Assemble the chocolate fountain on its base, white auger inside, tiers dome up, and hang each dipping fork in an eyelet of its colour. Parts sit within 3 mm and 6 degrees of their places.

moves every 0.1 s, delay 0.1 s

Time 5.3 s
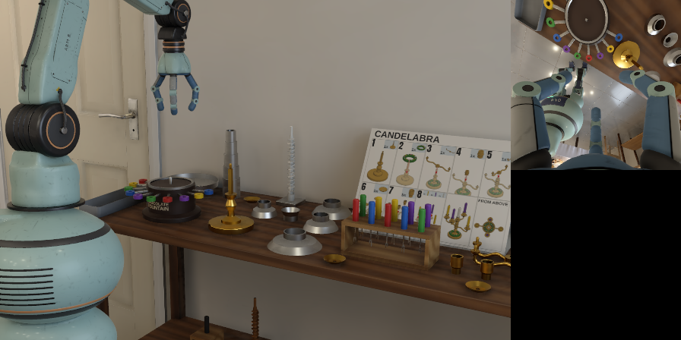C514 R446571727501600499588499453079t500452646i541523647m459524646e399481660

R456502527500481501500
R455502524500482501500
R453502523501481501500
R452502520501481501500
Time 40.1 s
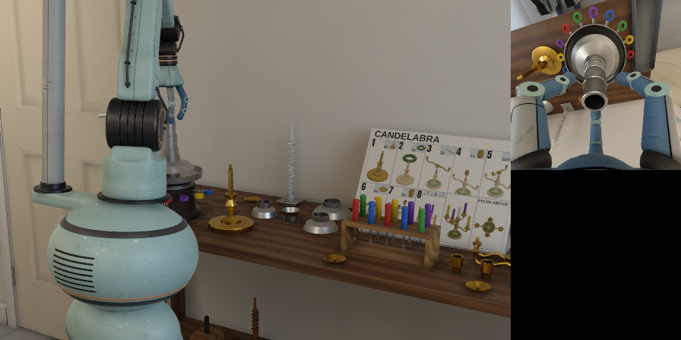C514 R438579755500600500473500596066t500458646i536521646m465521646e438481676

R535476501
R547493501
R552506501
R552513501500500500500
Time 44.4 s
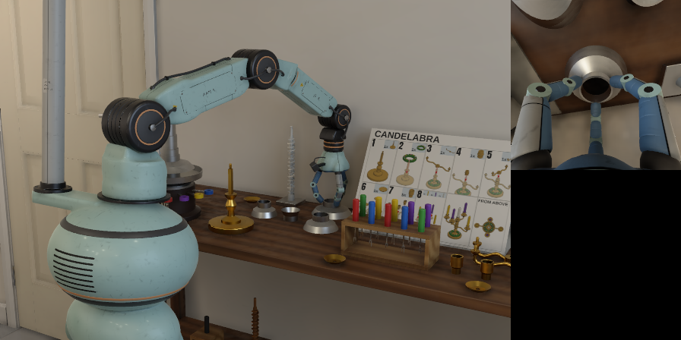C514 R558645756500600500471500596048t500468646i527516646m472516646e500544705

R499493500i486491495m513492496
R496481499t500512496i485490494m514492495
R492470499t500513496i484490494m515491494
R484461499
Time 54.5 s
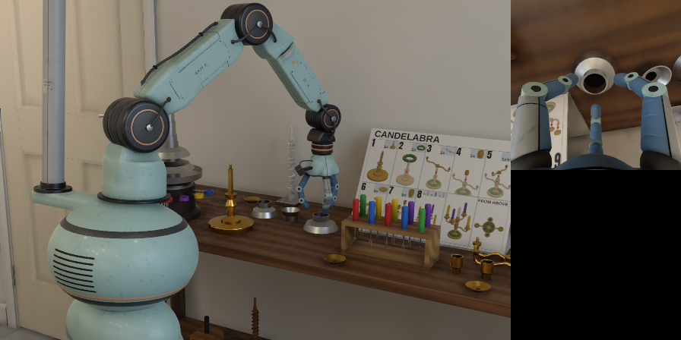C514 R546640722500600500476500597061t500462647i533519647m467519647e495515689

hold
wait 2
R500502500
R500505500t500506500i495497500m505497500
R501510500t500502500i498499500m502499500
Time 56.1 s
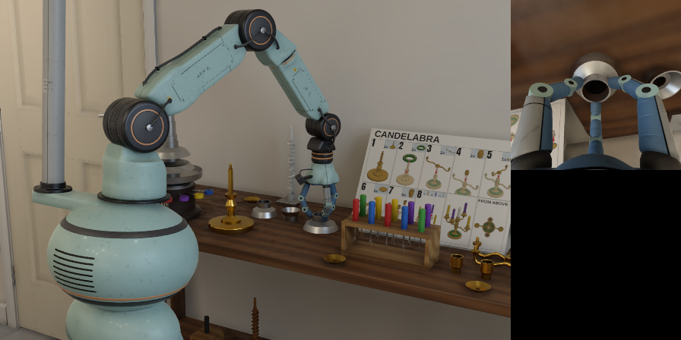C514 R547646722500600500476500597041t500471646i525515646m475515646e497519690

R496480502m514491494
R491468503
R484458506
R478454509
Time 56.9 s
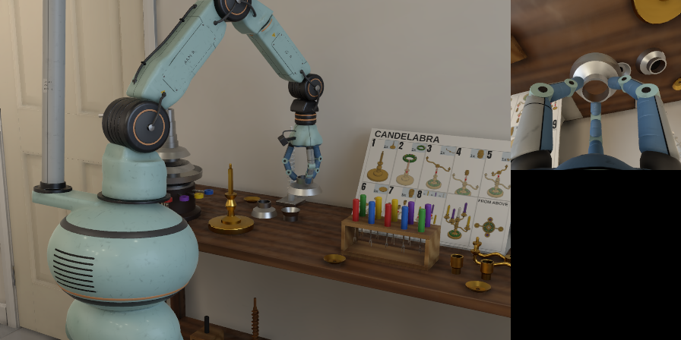C514 R534617727501600500476500597041t500471646i524515646m475514646e480499685

R467458512
R466459512i486490494
R465461512
R463461513
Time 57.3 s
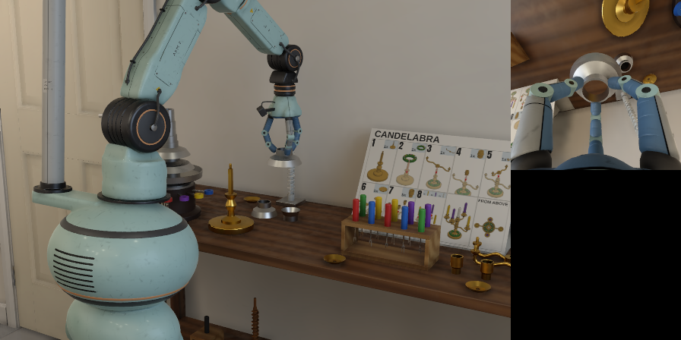C514 R519599731500600501475500597041t500471646i524515646m475514646e467489680

R462464513
R460465513
R458466513500499500500
R458469513
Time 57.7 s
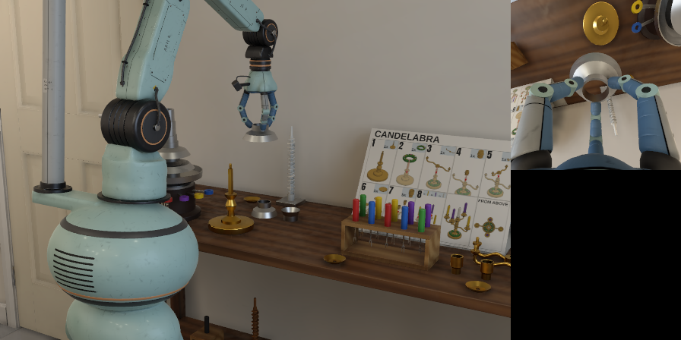C514 R502582737500600501475500597041t500471646i525514646m475514646e455483674

R456471514
R455474514
R453476515
R452479514499499501500
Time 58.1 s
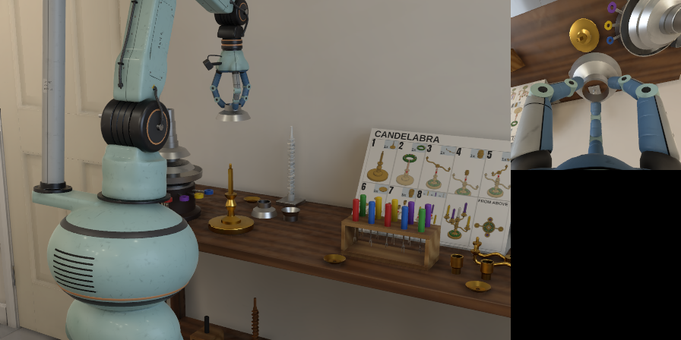C514 R482569743501600501475500597041t500471646i525514646m475514646e446479668

R450483514
R449488514
R449493514
R449498513
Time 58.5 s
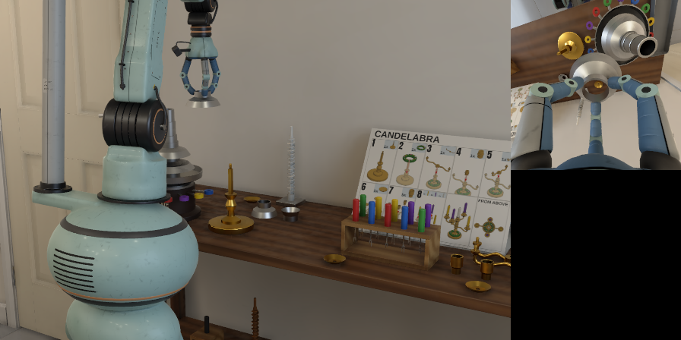C514 R463562748501600500474500597041t500471646i525514646m475514646e441478667

R456504511
R464507509
R477506506
R489503503
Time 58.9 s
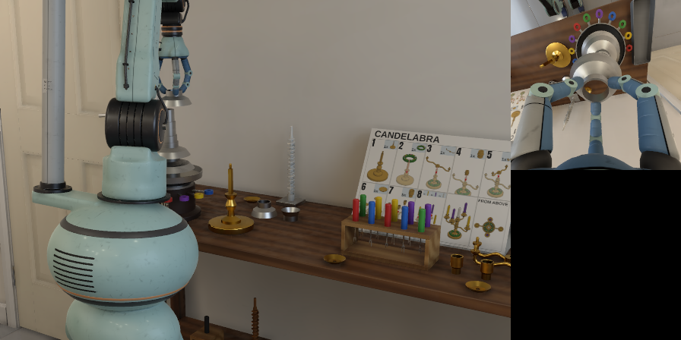C514 R441562754501600500474500597041t500471646i525514646m475514646e438479670

R496501501
hold
hold
hold
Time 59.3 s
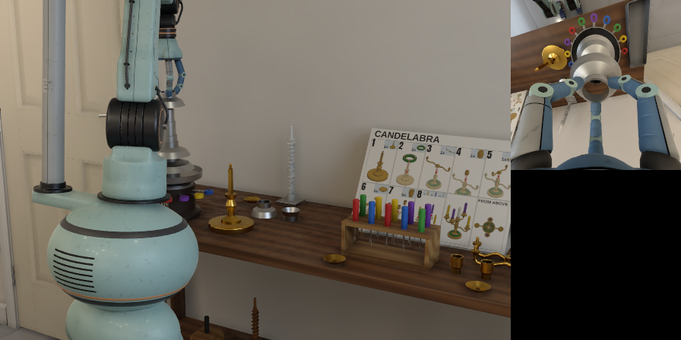C514 R438563754500600500474500597041t500471646i525514646m475514646e438479670

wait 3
R500503500
R500509500
R500520500
R500529500
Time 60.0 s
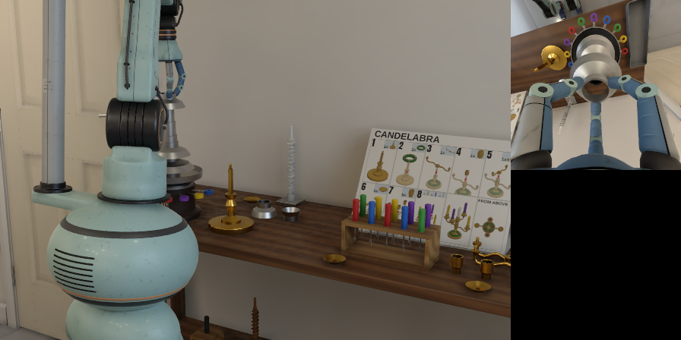C514 R438564754500600500474500597041t500471646i525514646m475514646e438479671

R500531500
R500528500i486489493
R500524499
R500521500
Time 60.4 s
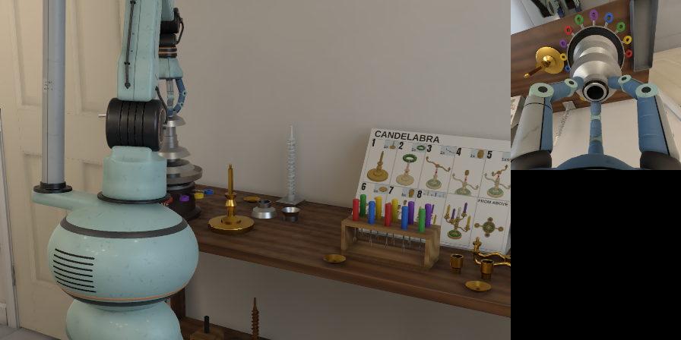C514 R438578755500600500474500597041t500471646i525514646m475514646e438481675

R500520500
R500518500
R501514500
R501509500
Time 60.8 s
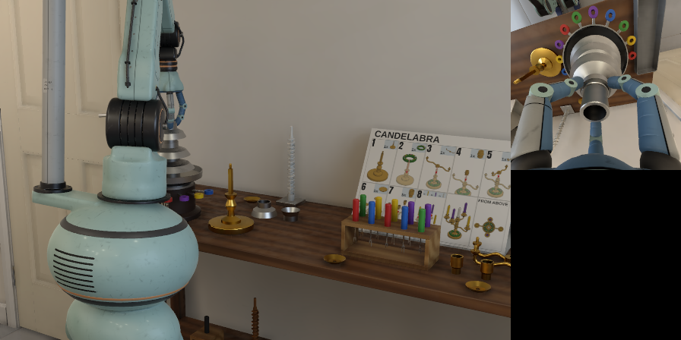C514 R438587755500600500474500596041t500471646i525514646m476514646e438482679

R500504500
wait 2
Rt500506498i493495497m507496497
Rt500501500i499500500m501500500
Rt500498500i502501500m498501500
Rt500496500i503502500m496502500
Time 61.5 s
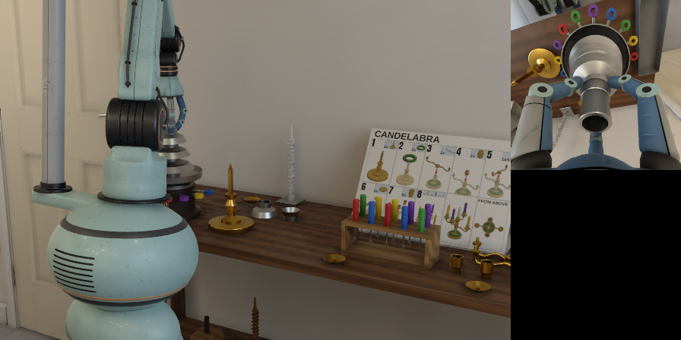C514 R438590755500600500474500596042t500470646i525514646m475515646e438483680

Rt500495500i505502500m495502500
Rt500496500i504503500
hold
hold
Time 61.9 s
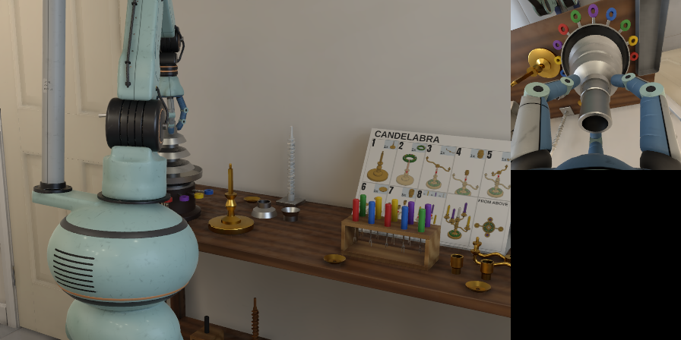C514 R438590755500600500474500596053t500465647i530517646m471517646e438483680

Rm499501500
hold
R500498500
R500495500
R500487500
R500475500
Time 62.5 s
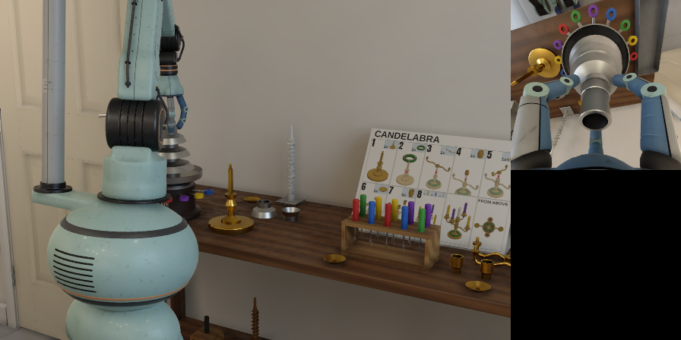C514 R438589755500600500474500596055t500464647i531518646m469518646e438482680

R503464500t500502500i498499500m502499500
R508456500t500506499i493496499m507496499
R520462501t500502500i498499500m502499500
R537479503500499500500t500498500i501501500m498501500
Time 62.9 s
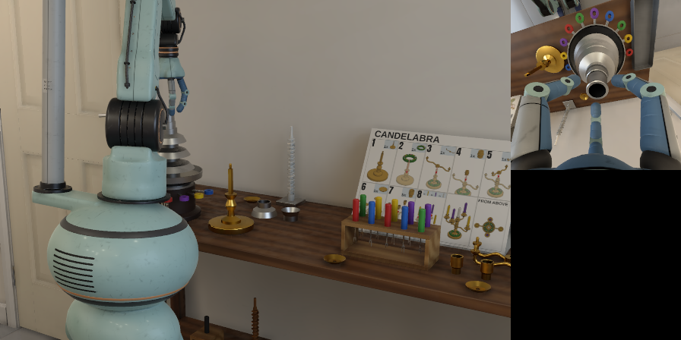C514 R439574755500600500474500597051t500467646i529517646m471517646e438480673

R547499503i503502501m497502501
R550514503
R546525502
R543532501
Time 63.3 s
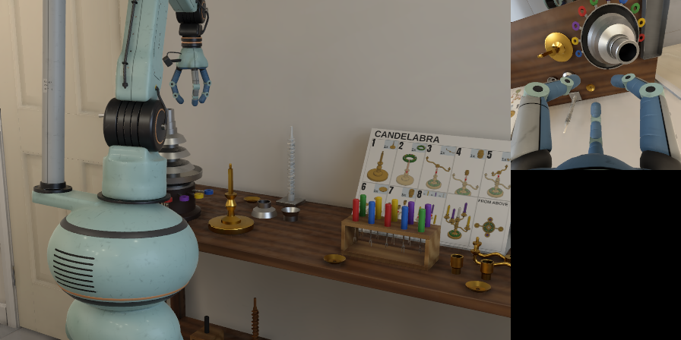C514 R458571756499600500473500596053t500465646i530517647m470517646e443481675

R540537500
R537540500
R535542499
R533542499
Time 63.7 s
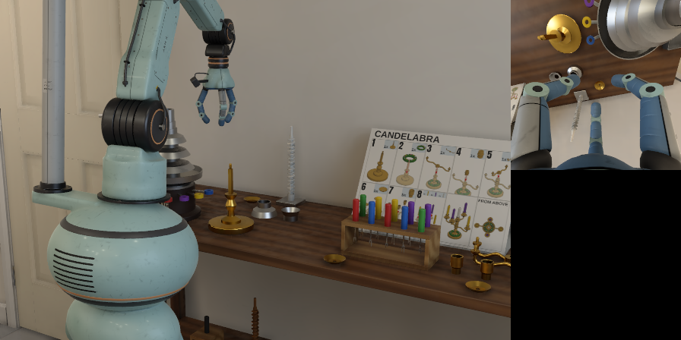C514 R476587756499600500473500596054t500465646i530518647m470518647e450485683

R530543499
R529545499
R528546499
R527546499
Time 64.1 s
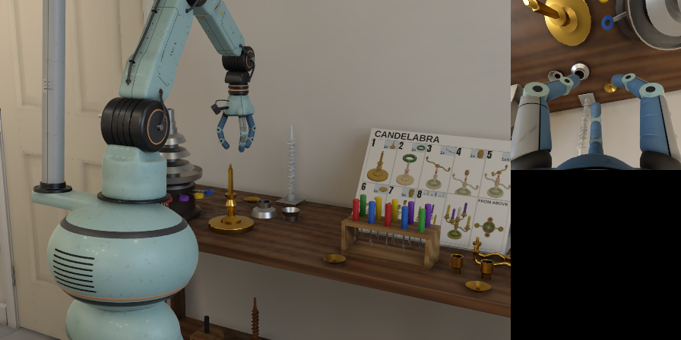C514 R490606755499600500473500596054t500465646i530518647m470518647e459493692

R525547498
R524547498
R521543499
R517537499
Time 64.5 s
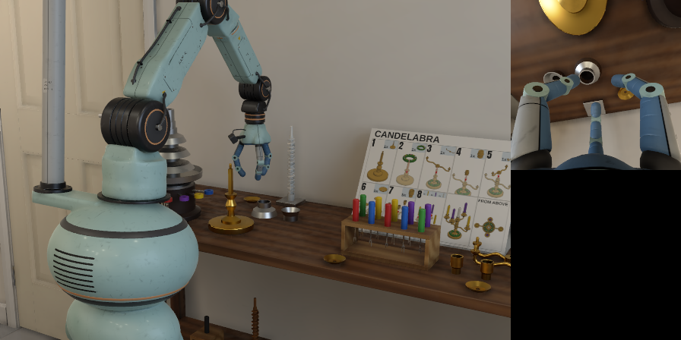C514 R502627755500600500473500596054t500465646i530518647m470518647e469505701

R512528499
R506515499
R502506499
hold
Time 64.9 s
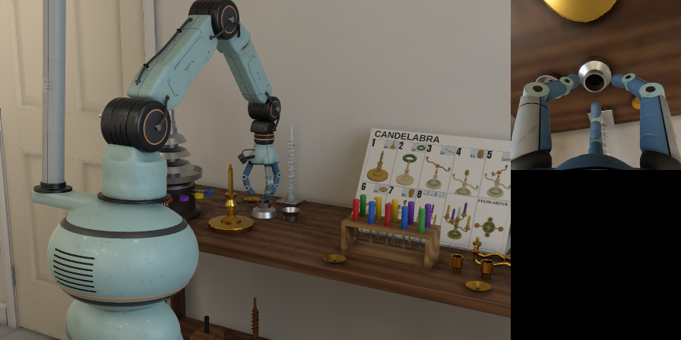C514 R507639755500600500473500596054t500465646i530518647m470518647e474513706

R500500500500499500500
hold
hold
R500500500
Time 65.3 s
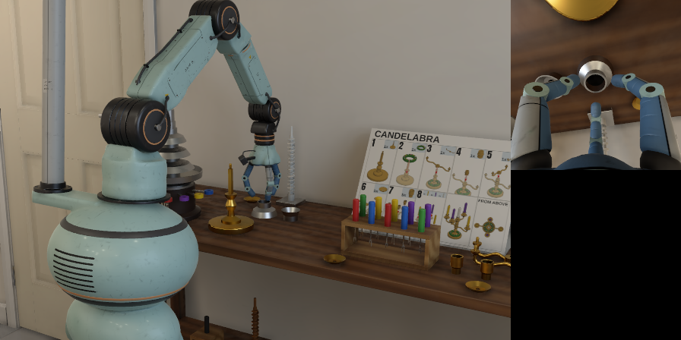C514 R507640755500600500472500596054t500465646i530518647m470518647e475513706

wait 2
R500502500
R500505500t500505500i495497500m505497500
R500510500t500502500i498499500m502499500
R500514500t500505499i492495498m507496498
R500512500t500504500i495497500m504497500
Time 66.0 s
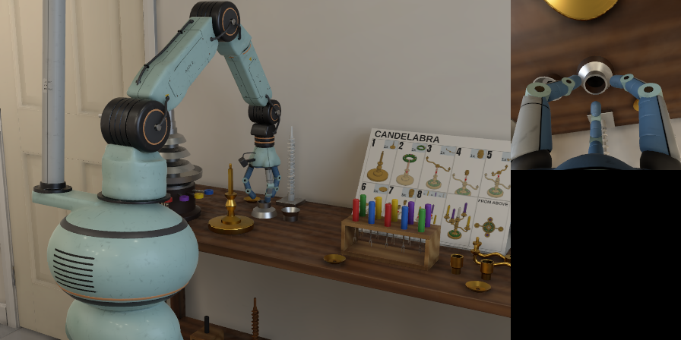C514 R507641755500600500472500596049t500467646i528516647m472516647e475514707

R500507500
Rt500503501i497498501m503498501
Rt500504500m503498500
Rt500502500i497498499m503499499
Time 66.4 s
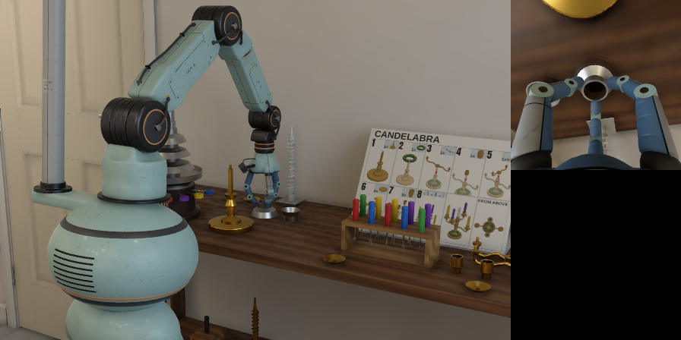C514 R507645755500600500472500596039t500471647i523513647m476513647e476517708

Rt500506497i491495495m509495496
Rt500511495i485491492m515492493
R500498500t500513495i484490492m516491492
R499493500
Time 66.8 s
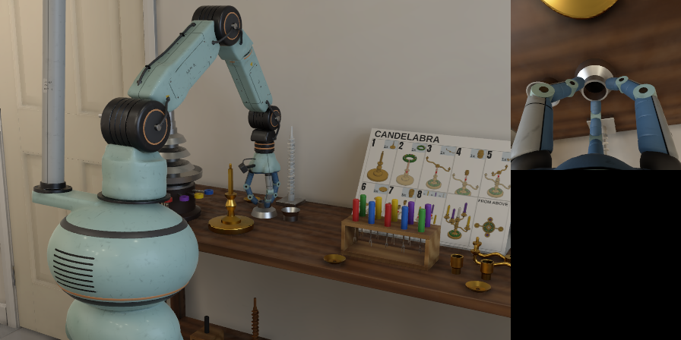C514 R507645755500600500472500596035t500473646i521513646m478513646e476517708

R497482500m515491493
R495470501i484491493
R491459502
R487454502
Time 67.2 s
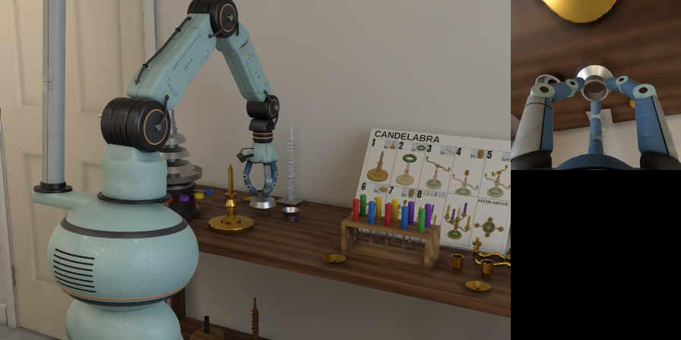C514 R506638755500600500472500596035t500473646i521512646m478512646e473511705

R484451502
R483451502
R482452502
R481452502500501500500
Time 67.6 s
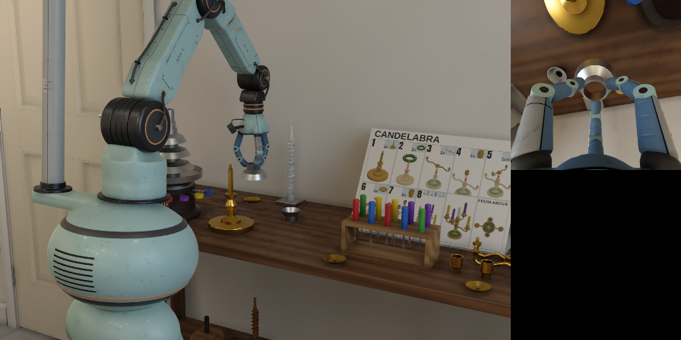C514 R498614756500600500472500596035t500473646i521512646m478512646e465499697

R478453502
R477454502
R475455502
R474457501
